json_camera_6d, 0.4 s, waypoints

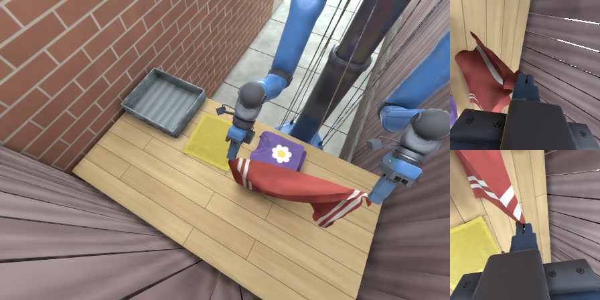R 24 19 720, -24 78 58, -43 45 -78, 2. L 416 133 579, -35 87 35, -35 23 -91, 2. Base. Camera 977, -3 -41 -91
{"right": {"position": [0.024, 0.019, 0.720], "rotation": [0.870, 0.436, -0.230, -0.430, 0.446, -0.785], "gripper": 0.002}, "left": {"position": [0.416, 0.133, 0.579], "rotation": [0.868, 0.442, -0.226, -0.352, 0.228, -0.908], "gripper": 0.002}, "base": [0.000, 0.000, 0.000]}

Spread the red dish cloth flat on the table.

{"right": {"position": [0.022, 0.023, 0.721], "rotation": [0.870, 0.436, -0.229, -0.430, 0.446, -0.785], "gripper": 0.005}, "left": {"position": [0.417, 0.151, 0.590], "rotation": [0.868, 0.442, -0.226, -0.359, 0.245, -0.900], "gripper": 0.003}, "base": [0.000, 0.000, 0.000]}
